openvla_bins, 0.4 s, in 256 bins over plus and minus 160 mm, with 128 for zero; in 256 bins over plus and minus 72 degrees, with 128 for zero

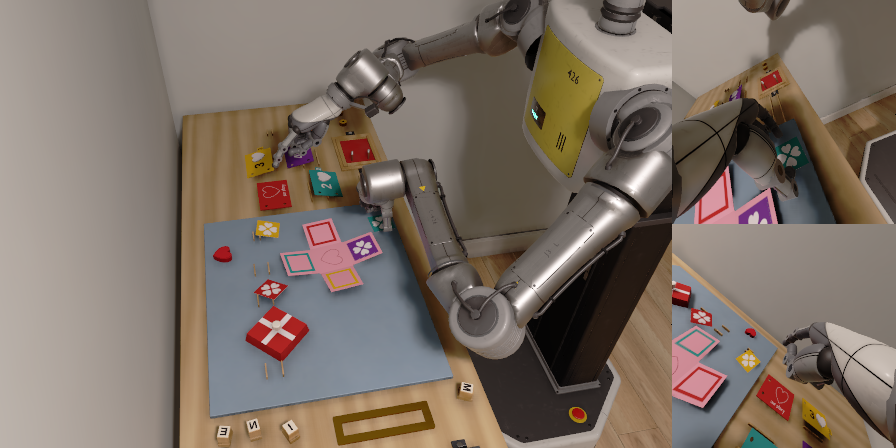R -72 -146 1318, -18 76 63, -93 8 -36, 0, tips 27 85 102, 31 119 131, 6 44 70, -11 41 63. L 107 -17 1363, 16 69 70, 26 66 -70, 32, tips 14 -17 123, 16 -85 125, 7 -47 80, -11 -43 71. Base. Camera 942, 0 -73 -68

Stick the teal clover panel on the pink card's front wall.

128 128 128 128 128 128 0 128 128 128 128 128 128 128 128 128 128 128 128 128 141 140 127 127 129 79 128 128 128 128 128 128 128 128 128 128 128 128 128 128 128
